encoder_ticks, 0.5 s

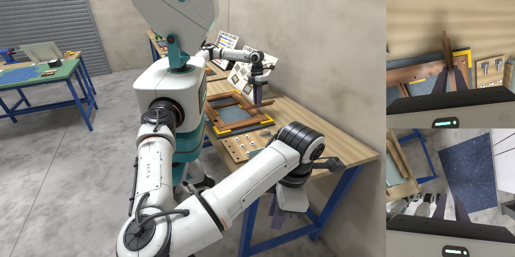R joints 84 77 -70 117 -84 104 41, 371 -365 134, 0 0 -100, 0 -100 0, 24. L joints 82 84 -82 112 -81 79 53, 404 363 70, 11 -24 -97, 42 -87 26, 21. Torso joints 333. Base. Camera 244 -660 629, -18 79 -58, 98 17 -7
3009,2928,1254,3383,1092,3227,2512,24,2986,3004,1113,3324,1121,2942,2651,21,333,0,0,2048

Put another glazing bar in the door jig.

3009,2927,1254,3383,1092,3227,2512,24,2986,3004,1113,3324,1121,2942,2650,0,333,-84,0,2048
